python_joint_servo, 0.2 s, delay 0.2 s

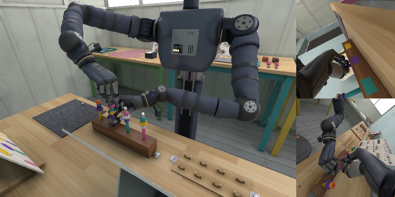R joints 115 46 -125 98 -38 49 110, 508 -149 151, 5 4 -100, -7 100 4, 2, tips 14 38 124, 25 56 126, 5 54 125, -10 43 56, -22 42 50. L joints 40 14 -77 105 -18 -41 -19, 517 -143 65, 96 -12 -26, 12 99 0, 0, tips 14 -42 123, 23 -54 125, 6 -48 123, -10 -43 56, -22 -42 51. Torso joints 709. Base. Camera 885 204 407, -79 -41 -46, -45 89 -3
right.servo_j([2.000, 0.810, -2.180, 1.712, -0.655, 0.853, 1.913])
right.gripper.move(0.002)
right.move_thumb(0.014, 0.038, 0.124)
right.move_index(0.025, 0.056, 0.126)
right.move_middle(0.005, 0.054, 0.125)
right.move_ring(-0.010, 0.043, 0.056)
right.move_little(-0.022, 0.042, 0.050)
left.servo_j([0.695, 0.245, -1.342, 1.824, -0.319, -0.719, -0.334])
left.gripper.move(0.000)
left.move_thumb(0.014, -0.042, 0.123)
left.move_index(0.023, -0.054, 0.125)
left.move_middle(0.006, -0.048, 0.123)
left.move_ring(-0.010, -0.043, 0.056)
left.move_little(-0.022, -0.042, 0.051)
torso.move(0.709)
base.move(0.000, 0.000, 0.000)

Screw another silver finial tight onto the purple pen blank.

right.servo_j([2.309, 0.774, -2.551, 1.998, -0.965, 0.318, 2.762])
right.gripper.move(0.000)
right.move_thumb(0.017, 0.051, 0.120)
right.move_index(0.022, 0.046, 0.123)
right.move_middle(0.005, 0.051, 0.122)
right.move_ring(-0.010, 0.042, 0.056)
right.move_little(-0.021, 0.041, 0.051)
left.servo_j([0.688, 0.247, -1.352, 1.848, -0.321, -0.735, -0.340])
left.move_thumb(0.018, -0.072, 0.107)
left.move_index(0.018, -0.028, 0.109)
left.move_middle(0.004, -0.037, 0.115)
